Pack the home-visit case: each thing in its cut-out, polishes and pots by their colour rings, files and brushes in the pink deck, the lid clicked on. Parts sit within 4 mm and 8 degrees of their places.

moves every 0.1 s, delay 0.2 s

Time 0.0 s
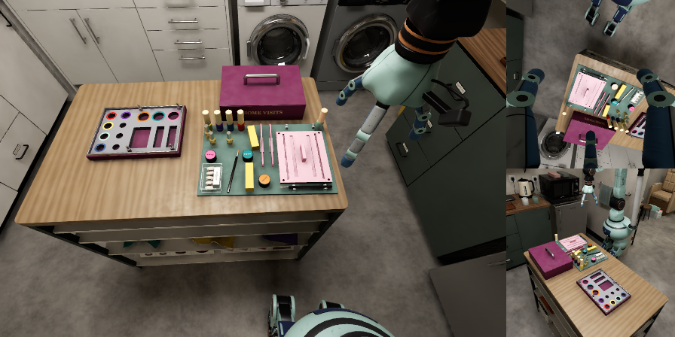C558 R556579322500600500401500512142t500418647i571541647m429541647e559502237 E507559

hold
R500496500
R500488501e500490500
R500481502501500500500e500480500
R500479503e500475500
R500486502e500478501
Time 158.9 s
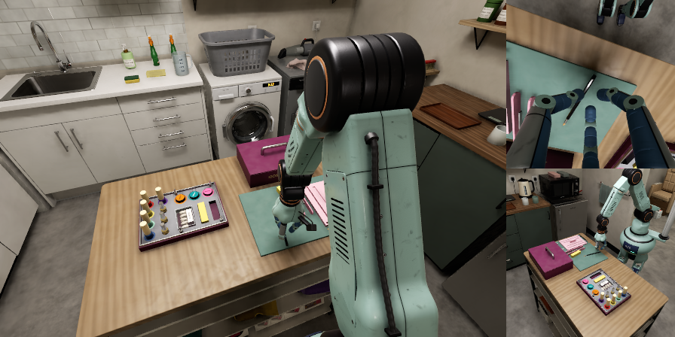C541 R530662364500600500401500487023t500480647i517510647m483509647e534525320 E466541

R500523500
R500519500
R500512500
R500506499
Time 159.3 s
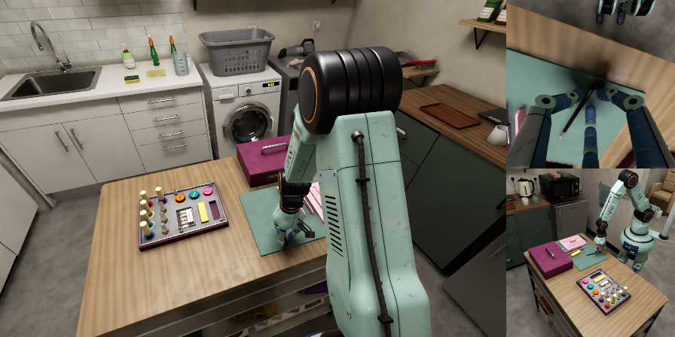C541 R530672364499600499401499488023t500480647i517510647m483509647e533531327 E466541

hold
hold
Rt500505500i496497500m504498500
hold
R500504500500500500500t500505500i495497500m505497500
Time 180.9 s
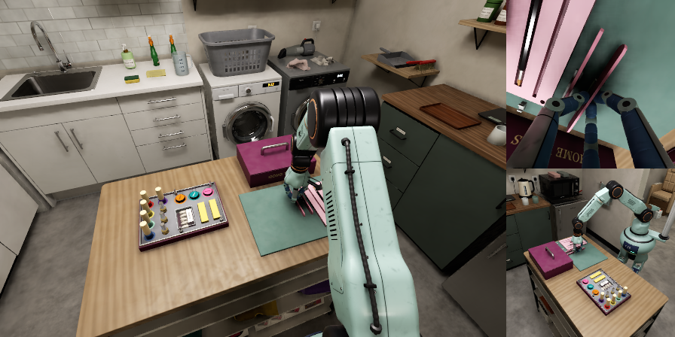C541 R543670408500600500405500469007t500490648i509507647m490507648e541549344 E466541

hold
R500499500
R500493500
R502485499499500500500
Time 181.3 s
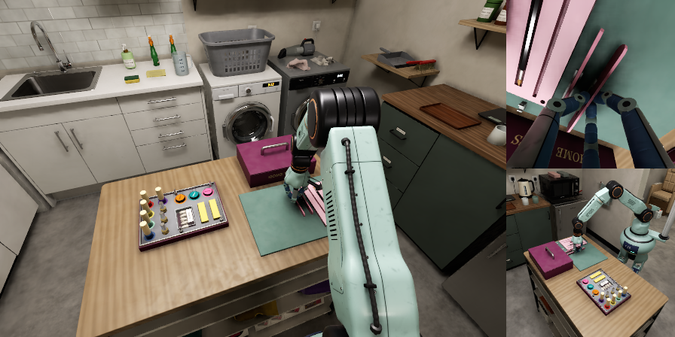C541 R543670408500600500405500469007t500490648i510507647m489507648e541549344 E466541

R514479496498500501500
R528478494498500502500
R538483492497500503500
R543490491496500504500
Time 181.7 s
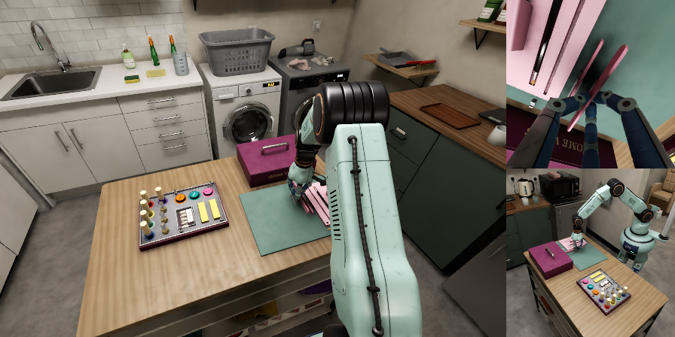C541 R550662406498600499405498469007t500491648i510507647m489507648e545544341 E466541

R537498493496500503500
R526504495
R513507497499499500500
R504506499
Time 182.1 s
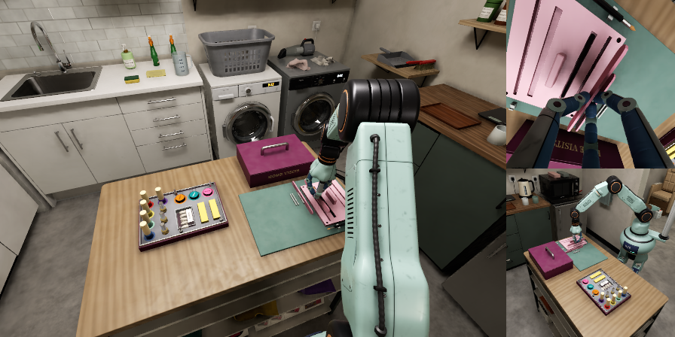C541 R565660403494600494405492469007t500491648i510507647m489507648e554544341 E466541

R500504500500500500500
hold
hold
hold
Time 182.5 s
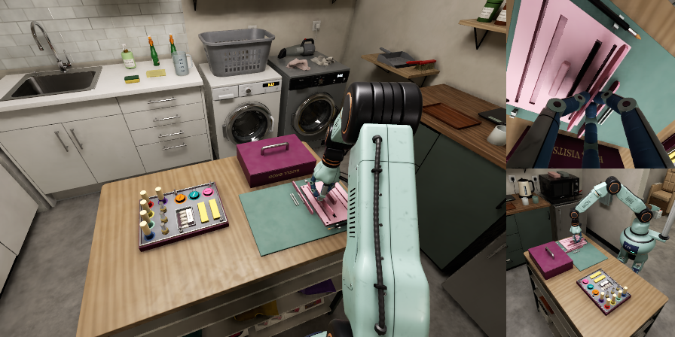C541 R566662403494600493405492469007t500491648i510507647m489507648e555545341 E466541

hold
R500501501
R500503502500501500500
R500505501
R499506500
R499506500
R500506500
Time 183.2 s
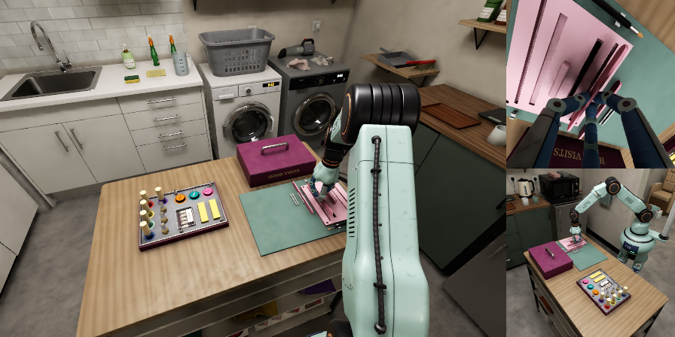C541 R566663403494600494405492470007t500491648i510507647m489507648e555546342 E466541

R500505500
R500504500
R500505500
R500506499501500500500
